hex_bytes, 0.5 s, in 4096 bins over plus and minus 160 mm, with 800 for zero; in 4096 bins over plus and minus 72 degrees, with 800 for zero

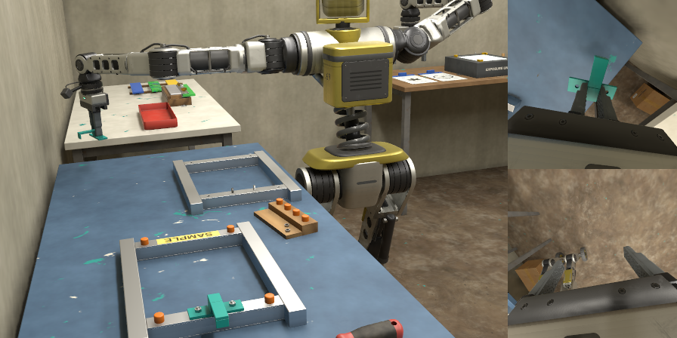R 559 305 2190, 0 100 0, 97 0 23, 110. L -506 422 1766, 0 100 0, -56 0 83, 19. Base. Camera 533, -1 31 95, 100 5 0

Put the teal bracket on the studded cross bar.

8008008008008008000008038037CF800800800FE6800800800
